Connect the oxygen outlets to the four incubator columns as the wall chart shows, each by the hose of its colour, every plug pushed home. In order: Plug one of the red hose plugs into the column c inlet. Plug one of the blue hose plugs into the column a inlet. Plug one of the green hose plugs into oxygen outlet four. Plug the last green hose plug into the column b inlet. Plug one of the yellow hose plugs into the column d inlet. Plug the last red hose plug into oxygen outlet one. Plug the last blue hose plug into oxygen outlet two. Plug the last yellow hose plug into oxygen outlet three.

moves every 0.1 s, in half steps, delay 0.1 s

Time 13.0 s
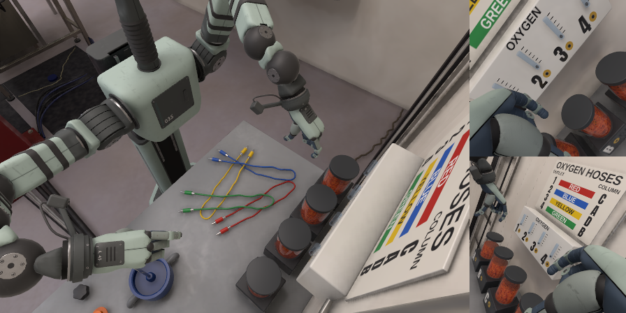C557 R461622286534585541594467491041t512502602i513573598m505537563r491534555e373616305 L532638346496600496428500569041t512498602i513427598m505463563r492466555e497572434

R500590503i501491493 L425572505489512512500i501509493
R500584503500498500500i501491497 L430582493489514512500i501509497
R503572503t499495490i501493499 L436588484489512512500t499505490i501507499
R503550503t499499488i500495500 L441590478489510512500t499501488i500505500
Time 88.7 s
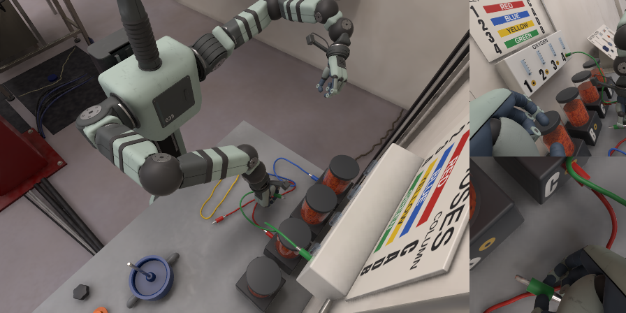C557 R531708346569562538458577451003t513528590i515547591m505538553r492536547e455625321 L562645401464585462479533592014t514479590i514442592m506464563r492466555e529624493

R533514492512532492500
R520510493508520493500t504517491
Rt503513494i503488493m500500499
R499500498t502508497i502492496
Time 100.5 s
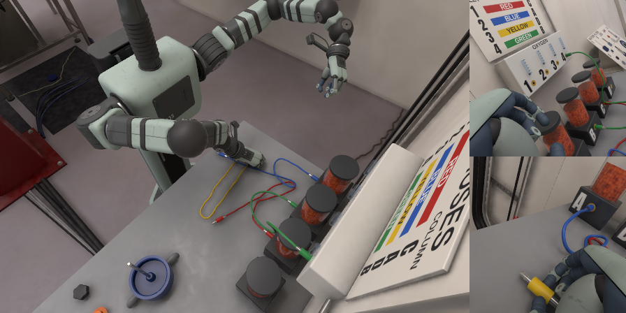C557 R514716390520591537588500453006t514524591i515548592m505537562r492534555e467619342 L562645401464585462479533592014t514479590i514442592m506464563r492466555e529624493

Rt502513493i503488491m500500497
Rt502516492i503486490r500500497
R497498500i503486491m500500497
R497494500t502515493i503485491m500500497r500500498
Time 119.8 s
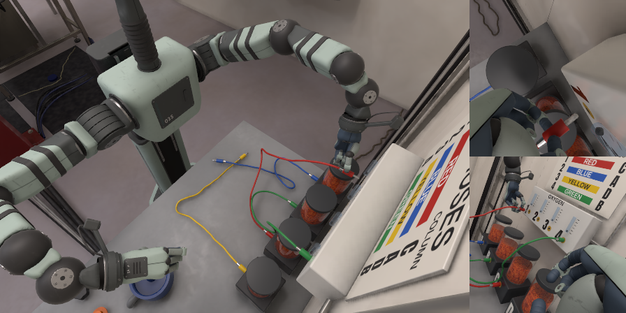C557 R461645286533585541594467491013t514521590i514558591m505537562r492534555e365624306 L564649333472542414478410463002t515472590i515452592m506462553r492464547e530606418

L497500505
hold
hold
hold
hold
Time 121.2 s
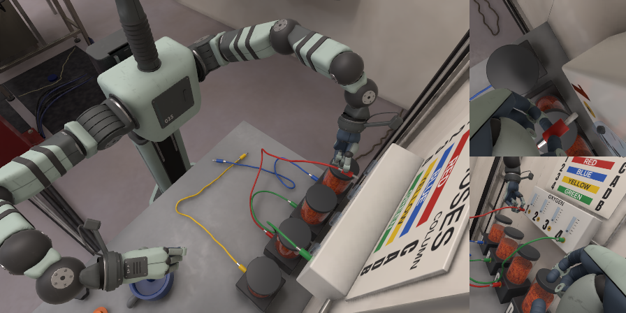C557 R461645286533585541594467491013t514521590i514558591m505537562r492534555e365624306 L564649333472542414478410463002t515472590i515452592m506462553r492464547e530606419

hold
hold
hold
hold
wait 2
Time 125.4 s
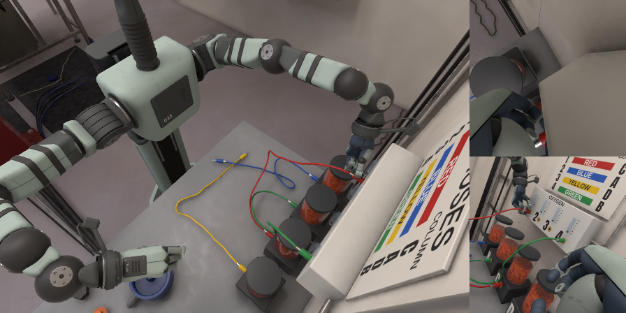C557 R461644286533585541594467491013t514521590i514558591m505537562r492534555e366624306 L570649328472541413478409464002t512472590i515452592m506462553r492464547e523612404

Lt505485492i504517489
hold
Lt504488494i503513492
L501500502t502496498i501505497
L497500505t501500500i501500500
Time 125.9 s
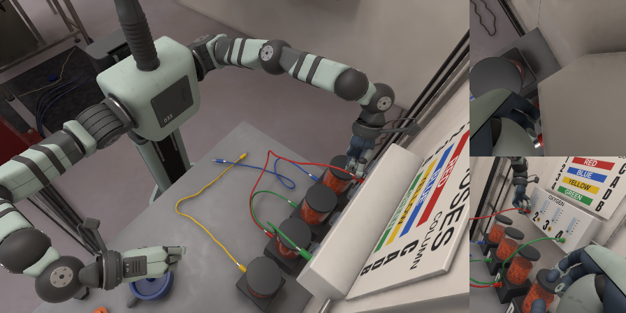C557 R461644286533585541594467491013t514521590i514558591m505537562r492534555e366624306 L571649328473541413478409464002t511472590i515451592m506462553r492464547e523612404

L494500508t501501500i500499500
L492498509t501501500
Lt500501500i499499500
Lt500503500i500497499
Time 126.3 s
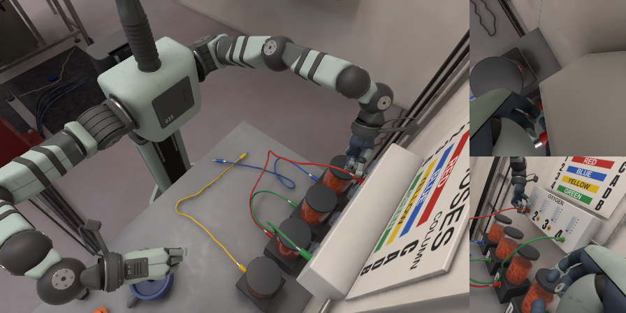C557 R461645286533585541594467491013t514521590i514558591m505537562r492534555e365624306 L570649329473541413478409464005t512474590i515450592m506462553r492464547e524610406

L495498507t500508501i499492499m500501503r500501502
L498498510t501507501i499491499m500500505r500502505
L499496514t502503500i499495500m500500505r500502505
L502492520t502499500i500499500m500500505r500501505
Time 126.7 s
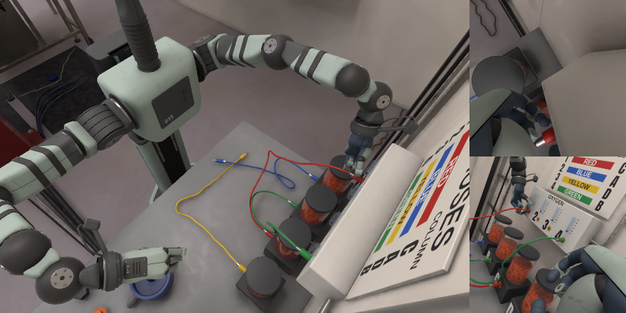C557 R461645286533585541594467491013t514521590i514558591m505537562r492534555e365624306 L570648330472541413478409464016t513481590i514441591m506463558r492466551e524609407

L502484530m499501504r500501504
L503476540i500501500
L503472540m500500502
L502474536r500500501
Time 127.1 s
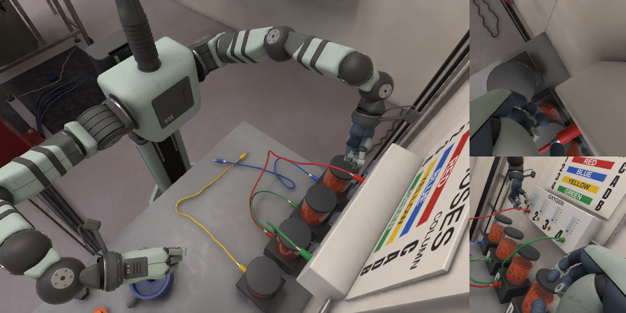C557 R461645286533585541594467491013t514521590i514558591m505537562r492534555e365624306 L571644336473541413478409464013t514479590i514442591m505464562r492467555e526606413

L499486523
L499494511
hold
hold
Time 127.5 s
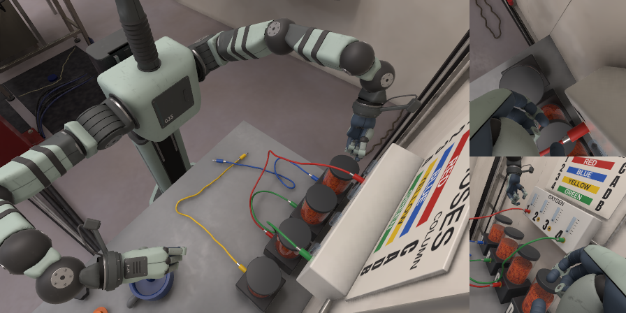C557 R461645286533585541594467491013t514521590i514558591m505537562r492534555e365624306 L571642338473541413478409464013t514479590i514442591m505463562r492466555e526604415

L492502509503506497500
L482502519505516493500
L467504529511528488500
L452508539514540482500
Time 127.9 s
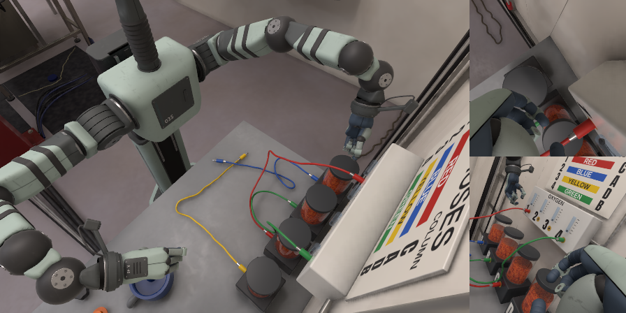C557 R461645286533585541594467491013t514521590i514558591m505537562r492534555e365624306 L568643341465547419470412463013t514479590i514442591m505463562r492466555e526601417

L443514544516552478500
L437516547517560474500
L439520546516562470500
L442522540510562470500e499480541
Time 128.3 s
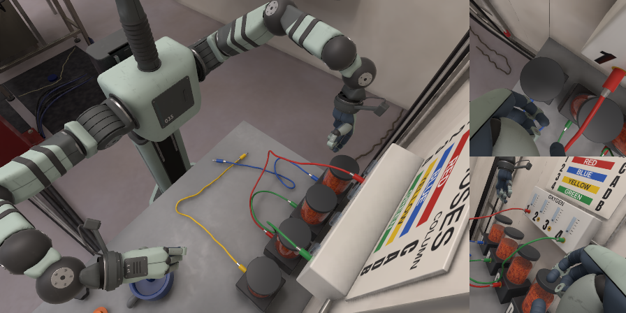C557 R461645286533585541594467491013t514521590i514558591m505537562r492534555e365624306 L555647351447563444440425472013t514479590i514442591m505463562r492466555e525594427

L442526537506562468500
L444528536504562468500
L441532536498562467500
L439534537494562468500
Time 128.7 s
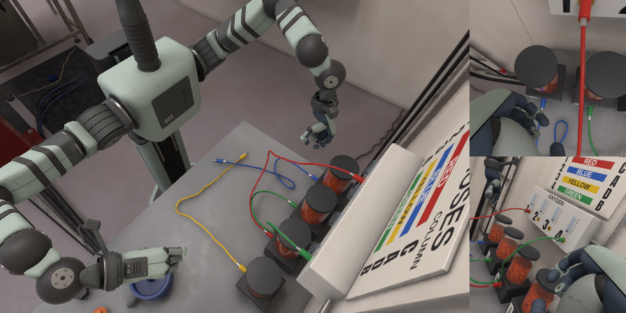C557 R461645286533585541594467491013t514521590i514558591m505537562r492534555e365624306 L543653359445578471418443503013t514479590i514442591m505463562r492466555e526591438

L441536536489562470500
L440538534488562471500
L440542534485562473500
L441542533480562475500
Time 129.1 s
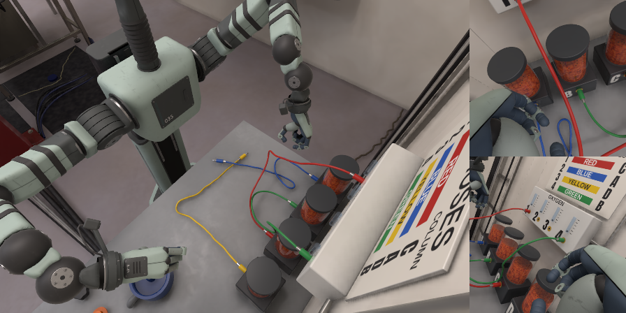C557 R461645286533585541594467491013t514521590i514558591m505537562r492534555e365624306 L530662366454588487419464546013t514479590i514442591m505463562r492466555e528592451

L442544535477564480500
L442544535477564483500
L443546532475564487500e529560554
L444548530476566491500e531570547
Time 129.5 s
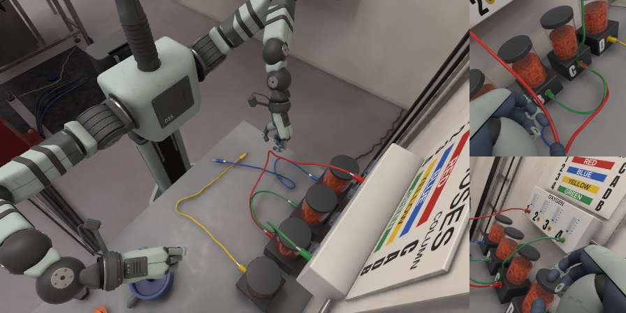C557 R461645286533585541594467491013t514521590i514558591m505537562r492534555e366624306 L518671372461592491446485583013t514479590i514442591m505463562r492466555e533601464

L446550529479566497500
L444554530482568500500
L440560532486568502500
L436566533491564502500
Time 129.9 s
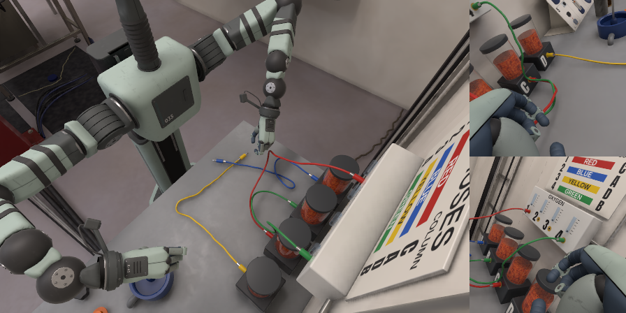C557 R461645286533585541594467491013t514521590i514558591m505537562r492534555e366624306 L506683379460592499491497600013t514479590i514442591m505463562r492466555e538614469

L433576532495554504500
L434582531498542504500
L442580527500524503500
L453570522498510501500
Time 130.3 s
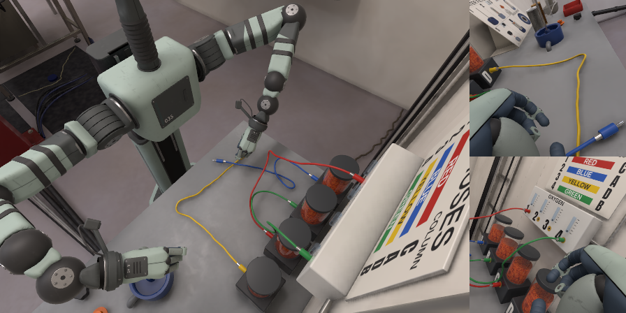C557 R461645286533585541594467491013t514521590i514558591m505537562r492534555e365624306 L493700385459591510522499598013t514479590i514442591m505463562r492466555e542621461

L469552516
L484534512
L492516507500500500500
hold
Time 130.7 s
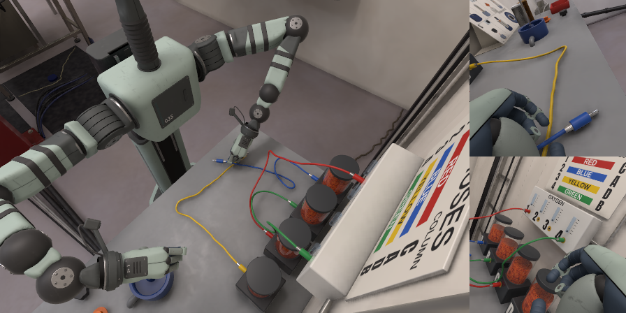C557 R461645286533585541594467491013t514521590i514558591m505537562r492534555e365624306 L488709387459591510523500597013t514479590i514442591m505463562r492466555e544626458

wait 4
L501498502
hold
hold
hold
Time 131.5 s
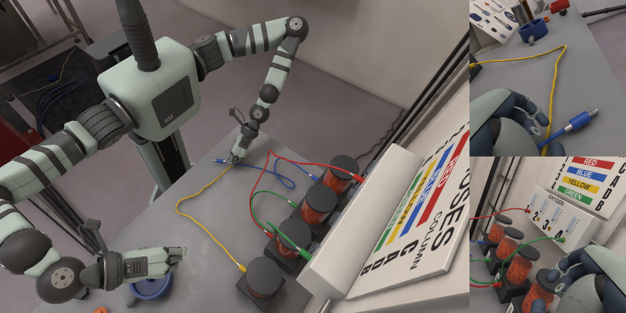C557 R461645286533585541594467491013t514521590i514558591m505537562r492534555e365624306 L489708387459591510523500597013t514479590i514442591m505463562r492466555e544626458

L496502501
L489506499500502500500
L478510496500506500500
L471514494500506500500
L469520492497506500500
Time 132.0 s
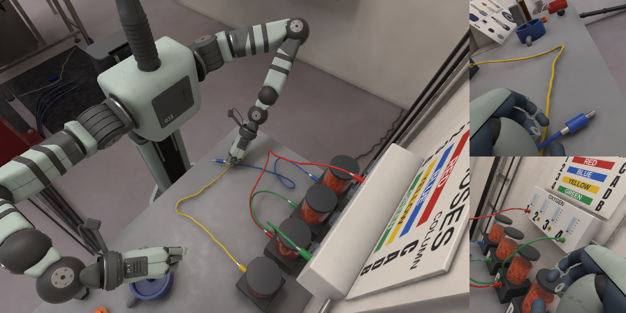C557 R461645286533585541594467491013t514521590i514558591m505537562r492534555e366624306 L485710386459591511526499597013t514479590i514442591m505463562r492466555e544627453

L472522495
L479522500500502500500
L486518502500502500500e502520485
L493512504
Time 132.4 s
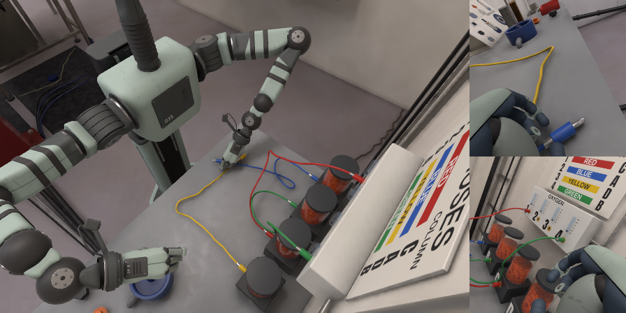C557 R461645286533585541594467491013t514521590i514558591m505537562r492534555e365624306 L480715385460591512528500596013t514479590i514442591m505463562r492466555e545631448

L497506503
L500502503
hold
L500500503
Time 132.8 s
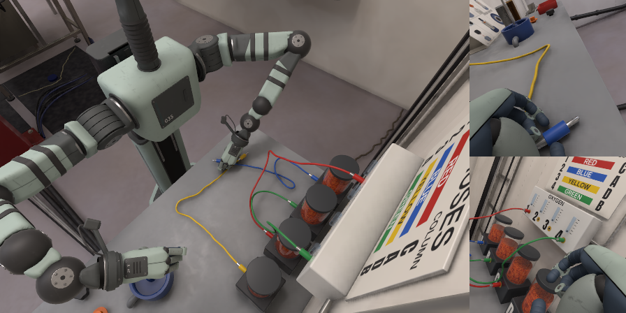C557 R461645286533585541594467491013t514521590i514558591m505537562r492534555e365624306 L480716385460591512528500596013t514479590i514442591m505463562r492466555e545632447

hold
Lt500499500i500501500
Lt501495500i501505500
hold
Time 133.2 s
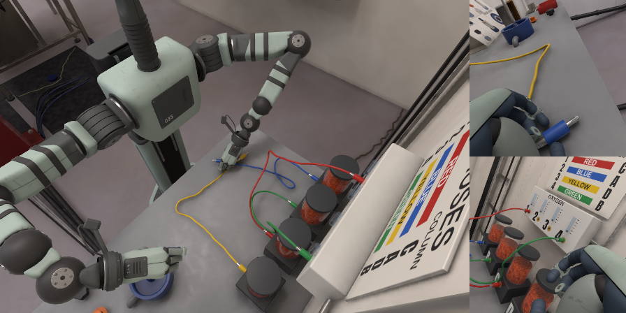C557 R461645286533585541594467491013t514521590i514558591m505537562r492534555e365624306 L480716385460591512528500596013t514478590i514443591m505463562r492466555e545632447

Li500505500
Lt500498500i500505500
Li501505500
Lt500498500i501505500
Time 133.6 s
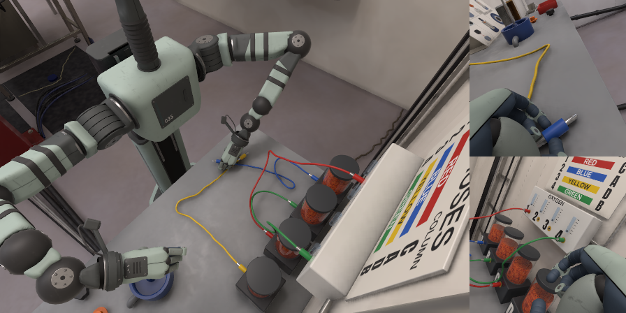C557 R461645286533585541594467491013t514521590i514558591m505537562r492534555e365624306 L480716385460591512528500596005t515474591i515449592m506463562r492466555e545632447

Lt500499498i500503498
Lt501492495i501508494m500500498r500500498
Lt502485492i503513491m500500497
Lt502483491i503515491r500500497
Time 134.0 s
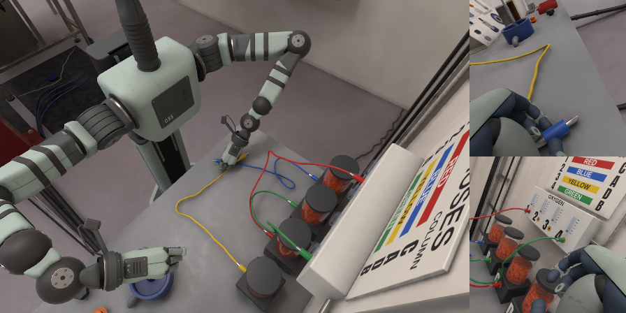C557 R461645286533585541594467491013t514521590i514558591m505537562r492534555e365624306 L480716385460591512528500596003t515473589i515452590m506463561r492466554e545632447

Lt502484492m500500497
Lr500500498
L500496503m500500497r500500498
L500492503t502484492r500500498
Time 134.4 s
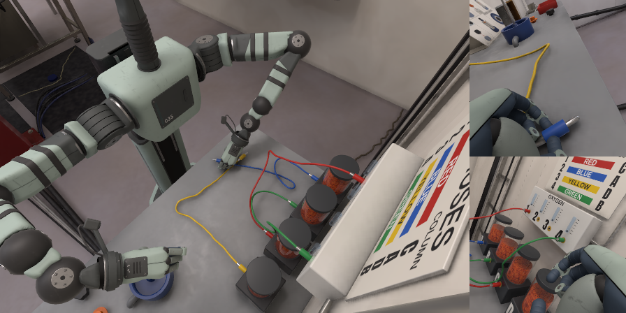C557 R461645286533585541594467491013t514521590i514558591m505537562r492534555e365624306 L480716385460591512528500596002t515472589i516452591m506463558r492466552e545632448

L500486503
L498480501i503515490m500500498r500500498
L498472501
L500472503
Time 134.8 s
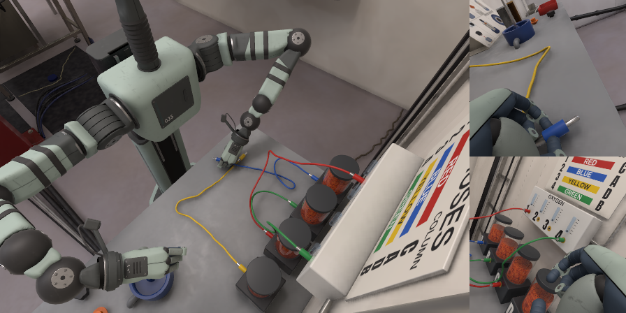C557 R461645286533585541594467491013t514521590i514558591m505537562r492534555e365624306 L480713385460591512528500596002t514472590i516452591m506463555r492466549e545629448

L500482503m500499498r500499499
hold
hold
Lr500499499
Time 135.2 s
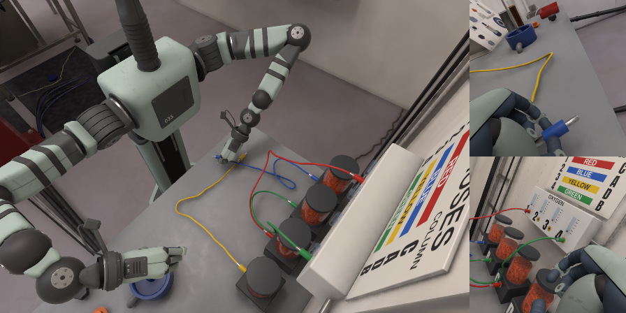C557 R461645286533585541594467491013t514521590i514558591m505537562r492534555e365624306 L480710385460591512528500596002t514472590i515452591m506462553r492465548e544628449

L500498503
L499490496503494500500
L498478486506486498500
L498460470511472498500
L499446456516458497500
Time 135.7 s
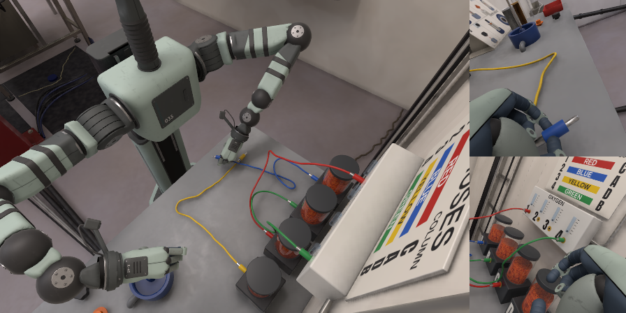C557 R461645286533585541594467491013t514521590i514558591m505537562r492534555e365624306 L479707383459591512521497598002t514472590i515452591m506462553r492465547e543623446

L502434445521446497500
L508428442526438499500e454404442
L516428443525434502500
L525430446524432506500
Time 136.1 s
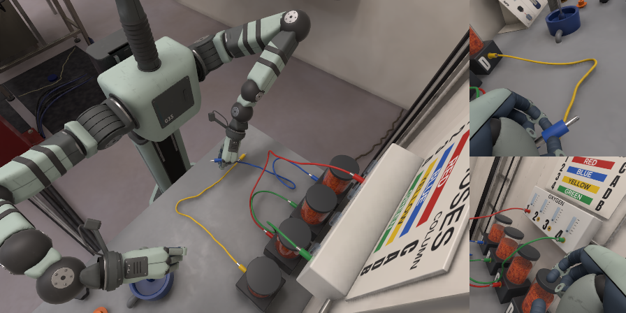C557 R461645286533585541594467491013t514521590i514558591m505537562r492534555e365624306 L480692370456589509482481597002t514472590i515452591m506462553r492465547e534604434

L533430447524432509500
L537432449523432511500
L541434450523432514500
L547434451520434517500
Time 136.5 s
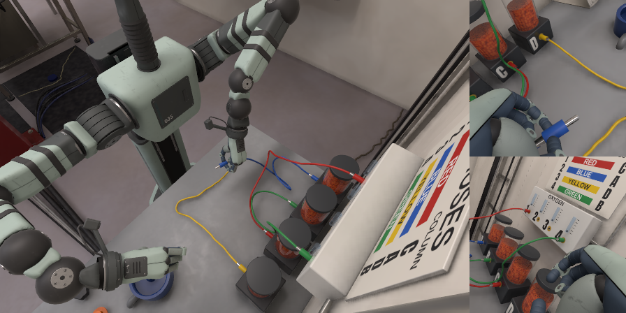C557 R461645286533585541594467491013t514521590i514558591m505537562r492534555e366624306 L487678358447585500442463572002t514472590i515452591m506462553r492465547e524591431

L553438451517434520500e482488486
L557440453514434519500e488496484
L560444456511434522500
L564446457510434523500
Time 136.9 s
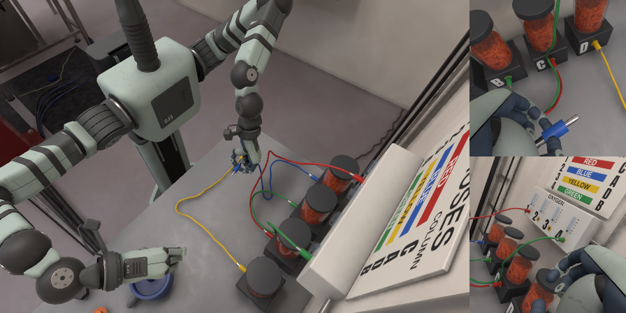C557 R461645286533585541594467491013t514521590i514558591m505537562r492534555e366624306 L498665347439577483423446533002t514472590i515452591m506462553r492465547e521589428

L567450458507436526500
L569454458504436526500
L573460459500436524500
L575464461497434524500
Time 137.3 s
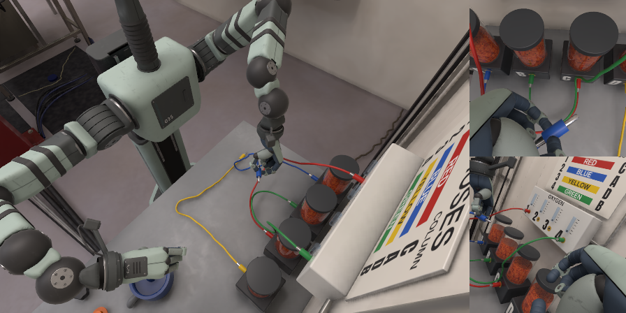C557 R461645286533585541594467491013t514521590i514558591m505537562r492534555e365624306 L513654336439567456428430493002t514472590i515452591m506462553r492465547e520591424

L575472461493434525500
L578478461491436524500
L582486463490440522500
L585492463490448519500
